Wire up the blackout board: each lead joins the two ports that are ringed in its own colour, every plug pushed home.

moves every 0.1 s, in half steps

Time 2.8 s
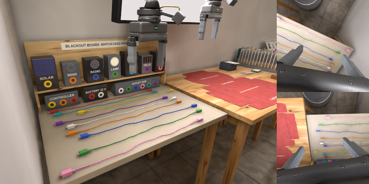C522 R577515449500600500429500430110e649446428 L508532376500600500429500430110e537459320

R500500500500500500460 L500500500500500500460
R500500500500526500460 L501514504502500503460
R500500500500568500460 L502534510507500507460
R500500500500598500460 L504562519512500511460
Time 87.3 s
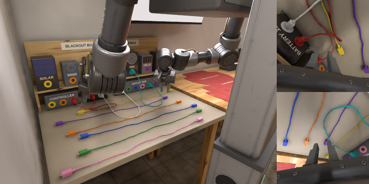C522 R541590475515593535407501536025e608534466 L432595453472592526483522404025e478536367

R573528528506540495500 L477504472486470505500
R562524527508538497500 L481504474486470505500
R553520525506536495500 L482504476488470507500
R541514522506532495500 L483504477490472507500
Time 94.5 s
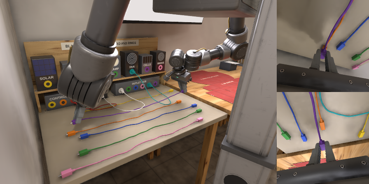C522 R569590478533591524443499582014e625526472 L440596401470592473567500425014e470533346

R581508452501506497500 L583504451
R581516452502506499500 L583506451
R572528457500504500500 L576514455498504501500
R562544462 L563524461498508501500
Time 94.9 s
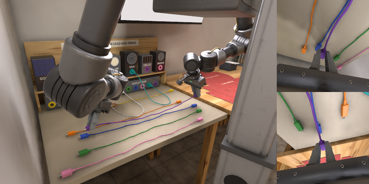C522 R584593470534591523446499584014e636520472 L454597393471592473567500426014e468534336

R543560474 L545540473500514500500
R524566486500502500500 L525548483500514500500
R509550496 L512538492500510500500
R501528497 L504522498
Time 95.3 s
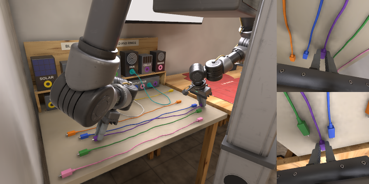C522 R592606465535591522448500585014e639522463 L463606387468591475560499420014e473536332

hold
hold
hold
L500500500
hold
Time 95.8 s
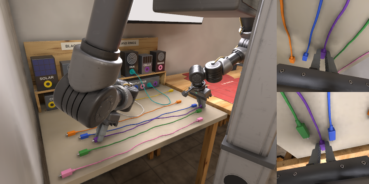C522 R592607465535591522447499585014e639522462 L463607388468591475560500420014e474537332

R500500500500500500511 L500500500500500500511
hold
hold
hold
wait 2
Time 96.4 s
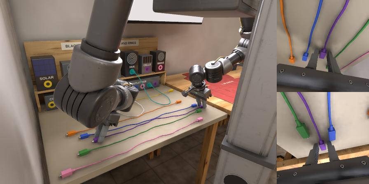C522 R592607465535591522447499585025e639522462 L463607388468591475560500420025e475537332

R498488492 L506490499
R495476487 L513476498
R488464490503498501500 L517464507500502500500
R480460501505498502500 L514458520499504503503
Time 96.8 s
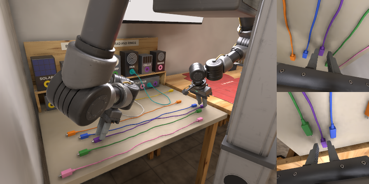C522 R591603463534591523447499585025e638521468 L465603388467591476560500420025e470535333

R465468538513498503500 L497468551499510507500
R451484576518498504500 L474482582499514512500
R443492600517498503500 L456490598501516515500
R444494602513498500500 L445492599502516517500
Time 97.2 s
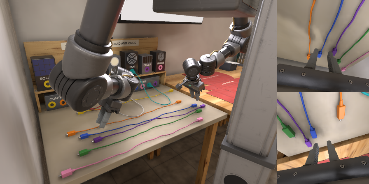C522 R582598476532589533446488583025e631520478 L461598402458588479552504415028e468533345

R447492600507498496500 L434496591501516515500
R447492600504498494500 L424498585502514513500
R447494600496498493500 L418498582504514507500
R448494602490498494500 L417498580503514501500
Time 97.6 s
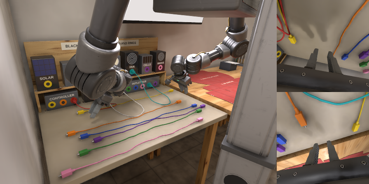C522 R571597497535587535444489582025e623525475 L446597420449585484543509410028e471531358

R452496600487498496500 L421498580498516492500
R451496599486498498500 L426496580496516484500
R452498591486498503500 L441494574495516478500
R456498578487498506500 L457492562495516478500
